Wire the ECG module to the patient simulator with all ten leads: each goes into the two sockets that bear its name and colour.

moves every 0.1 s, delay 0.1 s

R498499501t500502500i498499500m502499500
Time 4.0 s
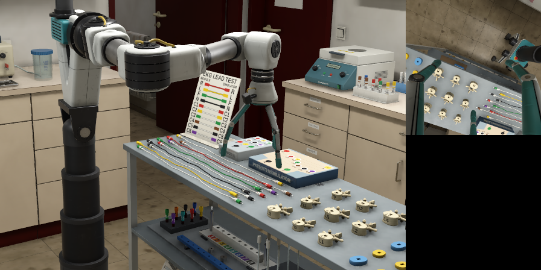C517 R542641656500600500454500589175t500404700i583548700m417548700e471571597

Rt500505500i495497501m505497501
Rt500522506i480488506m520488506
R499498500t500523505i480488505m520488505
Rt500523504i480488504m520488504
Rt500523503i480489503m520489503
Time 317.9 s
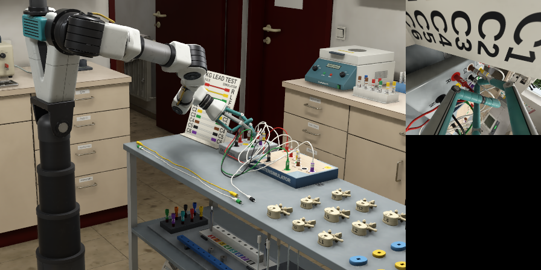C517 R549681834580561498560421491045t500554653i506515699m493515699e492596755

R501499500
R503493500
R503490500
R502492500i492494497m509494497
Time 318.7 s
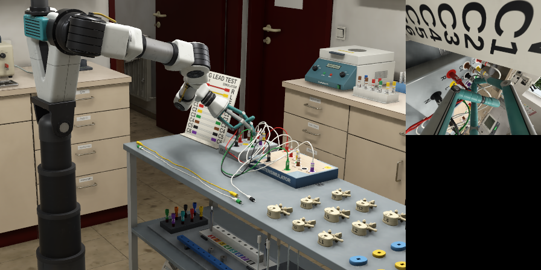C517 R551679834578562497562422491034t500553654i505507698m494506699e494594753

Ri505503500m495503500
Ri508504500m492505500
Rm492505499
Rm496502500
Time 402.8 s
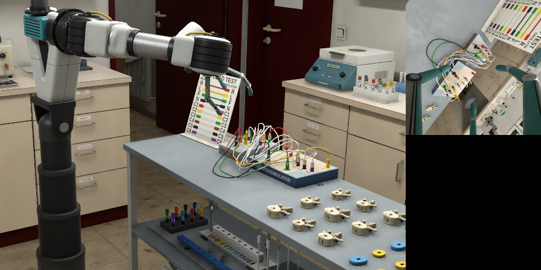C517 R527631780546577544555436553139t500424699i565538700m434538700e506573658

Rt500484500i513507500m487508500
Rt500492501i510506500m490506500
Rt500494500
hold
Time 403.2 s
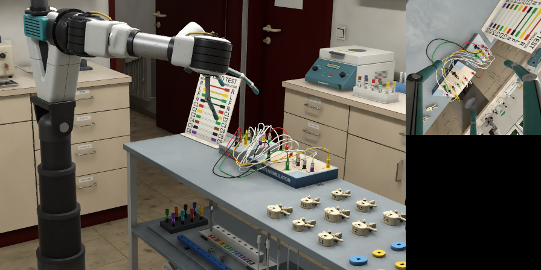C517 R527631780546577544555436553175t500407700i582547700m418548700e506573658

hold
hold
hold
hold
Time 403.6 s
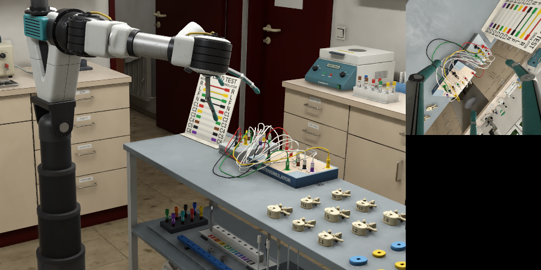C517 R527631780546577544555436553175t500404700i583548700m417548700e506573658

hold
hold
hold
hold
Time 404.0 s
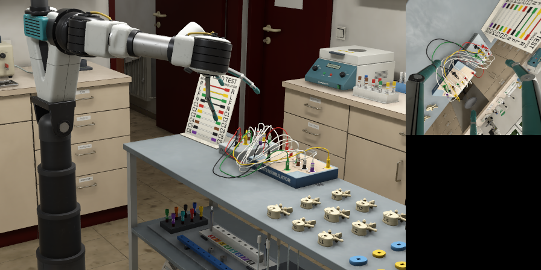C517 R527631780546577544555436553175t500404700i583548700m417548700e506573658

done
